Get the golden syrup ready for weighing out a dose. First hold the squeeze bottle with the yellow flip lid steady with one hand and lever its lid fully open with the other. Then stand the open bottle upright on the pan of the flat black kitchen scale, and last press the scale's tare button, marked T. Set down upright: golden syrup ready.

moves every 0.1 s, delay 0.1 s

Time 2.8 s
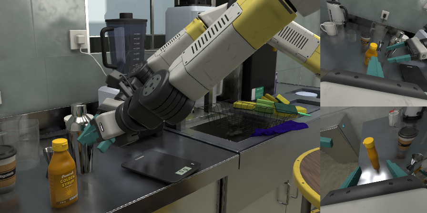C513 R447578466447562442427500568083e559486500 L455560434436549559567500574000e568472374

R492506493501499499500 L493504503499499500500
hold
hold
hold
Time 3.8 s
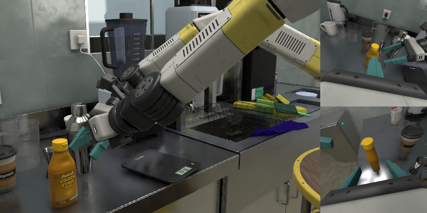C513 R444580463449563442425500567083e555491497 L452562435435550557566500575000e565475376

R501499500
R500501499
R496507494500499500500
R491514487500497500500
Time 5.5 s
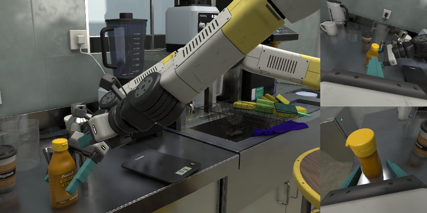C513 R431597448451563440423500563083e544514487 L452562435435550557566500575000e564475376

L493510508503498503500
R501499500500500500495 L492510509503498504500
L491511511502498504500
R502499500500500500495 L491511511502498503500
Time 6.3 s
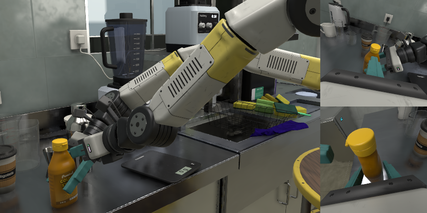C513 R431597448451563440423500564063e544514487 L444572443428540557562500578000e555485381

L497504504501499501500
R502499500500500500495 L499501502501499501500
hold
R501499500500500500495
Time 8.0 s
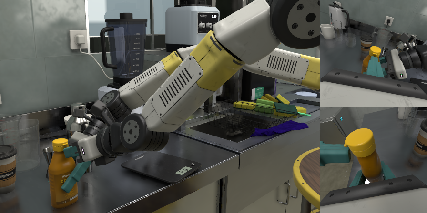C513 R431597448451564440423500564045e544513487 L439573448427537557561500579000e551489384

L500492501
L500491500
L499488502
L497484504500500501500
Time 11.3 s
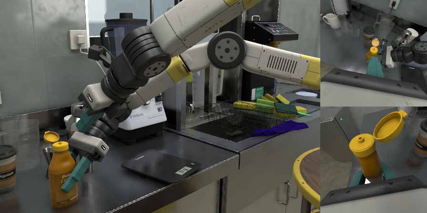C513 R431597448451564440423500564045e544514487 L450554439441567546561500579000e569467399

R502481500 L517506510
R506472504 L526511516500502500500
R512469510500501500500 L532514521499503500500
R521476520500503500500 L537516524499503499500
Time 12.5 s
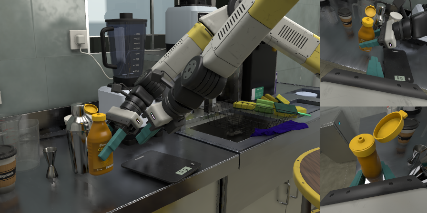C513 R453584469445563446430500572045e561486503 L485570461447568550569500573000e576461397

R533497530500505500500 L538517524500503499500e507497534
R535497533500505500500 L540518526500503500500e507499534
R535497532500504500500 L540518525499503500500
R536498532500504500500 L540518524499503500500
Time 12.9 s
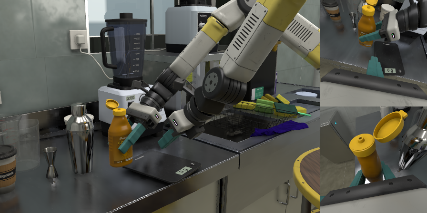C513 R466583482441563450436500577045e571478512 L500577471450569552572500570000e581459411

R536498532500505500500 L540518525499503499500
R535497531500505500500 L540519525499503499500
R533499530500505500500 L539518524500503499500
R528506526500504499500 L536516522500503500500e511507535
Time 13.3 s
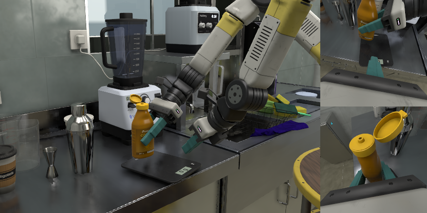C513 R482582496437563455442500581045e582472519 L517586482453570553575500566000e585460425

R522512519500502499500 L530513518500502500500e515507537
R513514510500501500500 L522510514500502500500e515507532
R505512502 L515506509e511505522
R501506499 L508502504e505503511
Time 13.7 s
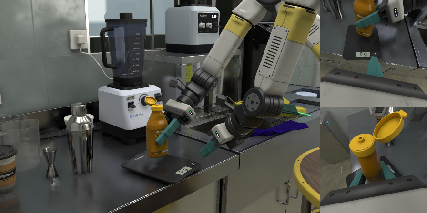C513 R491587505435563457445500584045e585472523 L530592491455570555577500563000e592462440

L503500500e501502503
Le499501501
hold
hold
hold
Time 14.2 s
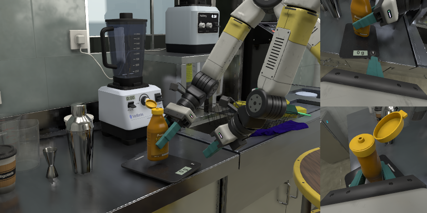C513 R491589505435564458445500584045e585473524 L532593492455570555578500563000e594463443

R501498498
hold
R501498498
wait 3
R501502499
R501506499
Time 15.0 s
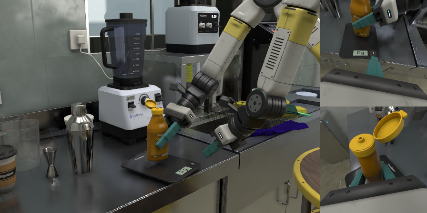C513 R491589504435563458445500584045e585473524 L532593492455570555578500563000e593463443

R501508499
R502506499
R502503499
hold
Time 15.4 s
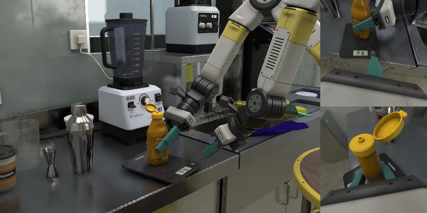C513 R491593504435563458445500584045e583475525 L532593492455570555578500563000e593463443

hold
R501500499500500500537
hold
hold
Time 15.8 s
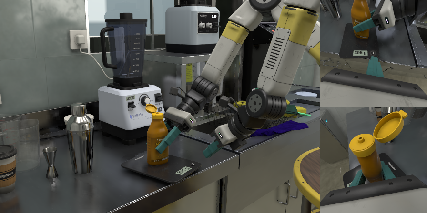C513 R491593504435563458445500584045e583475525 L532593492455570555578500563000e593463443

hold
hold
hold
R504496501
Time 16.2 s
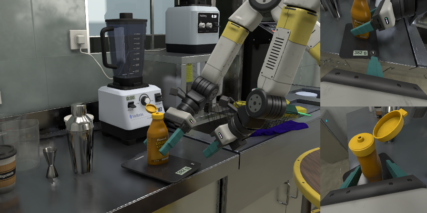C513 R491593504435564458445500584082e583476525 L532593492455570555578500563000e593463443

R509491504
R515485508 L499500501
R521480512 L495502505
R525476516 L491505510
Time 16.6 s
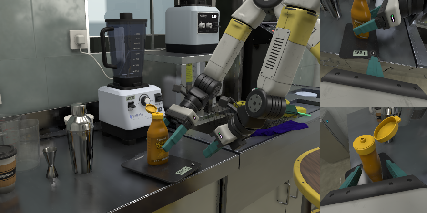C513 R494589506435563458445500584082e586472525 L532593492455570555578500563000e593463443

R528473517 L489506513
R527473517 L488506515
R524476515 L488506515500500500500
R519481511 L489506512
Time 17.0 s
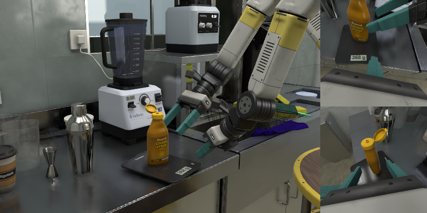C513 R506578514435563458446500584082e598464522 L527596498455570555578500563000e590467447

R514487507 L492504508e496508508
R509492503 L496502505e499505507
R504496501 Le500503503
hold
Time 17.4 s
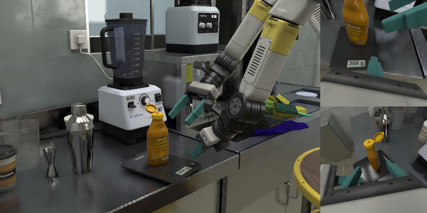C513 R512573518435563458445500584082e604460520 L523598503455571555578500563000e589470450

hold
hold
L500504501
L498510502
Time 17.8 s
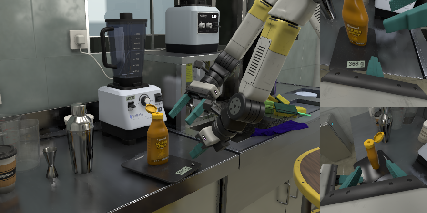C513 R512572518435563458445500584082e604460520 L523598503455570555578500563000e589470451

L499511501
L500508500
L501506500
L501505499
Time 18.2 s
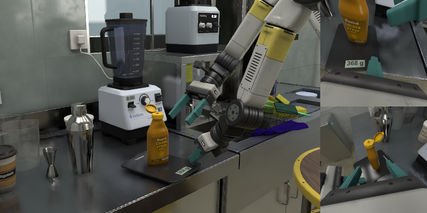C513 R512572518435563458445500584082e604460520 L522603504455571555578500563000e587474454

L501503499
L501501498
L502494498
L502487497
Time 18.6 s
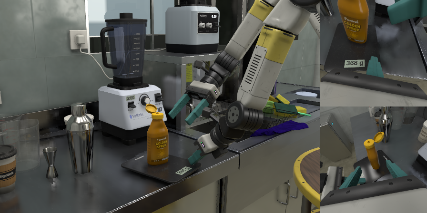C513 R512572518435563458445500584082e604460520 L522603504455570555578500563000e587475455

L502484497
L502486498
L502491498
hold
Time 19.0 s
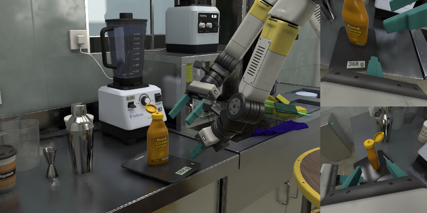C513 R512572518435563458445500584082e604460520 L522598503455570555578500563000e589471451

hold
hold
L500491493500500500540
L499483485500500500540
L499476478500500500540
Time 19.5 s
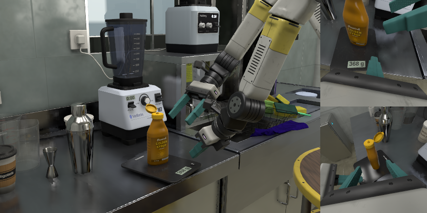C513 R512572518435563458445500584082e604460520 L522596502455571555578500563000e589469449

L499472475500500500540
L499471473500500500540
L499472474500500500528
L499478479
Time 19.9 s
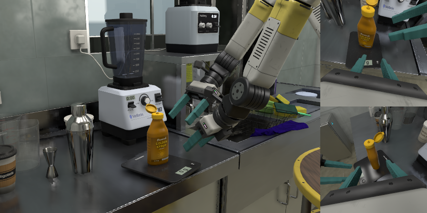C513 R512572518435563458445500584082e604460520 L521585491455571555577500563057e591460435

L500485486
L501492493
hold
hold
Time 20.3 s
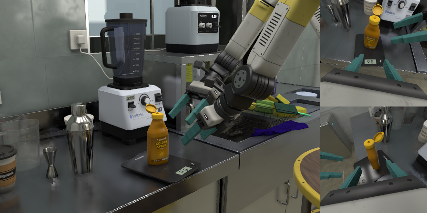C513 R512572518435563458445500584082e604460520 L521578485455571555577500563066e594455426

hold
hold
hold
hold
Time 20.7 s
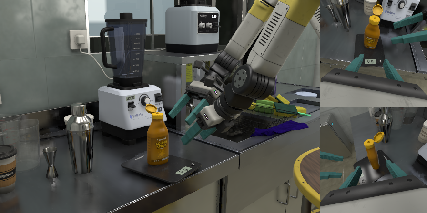C513 R512572518435563458445500584082e604460520 L521578485455571555577500563066e594455425

hold
hold
hold
hold
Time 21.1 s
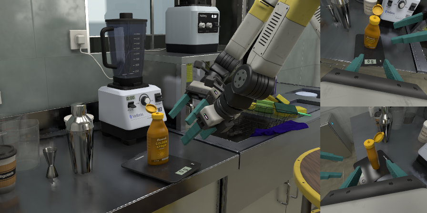C513 R512572518435563458445500584082e604460520 L521578485455571555577500563066e594455426

done
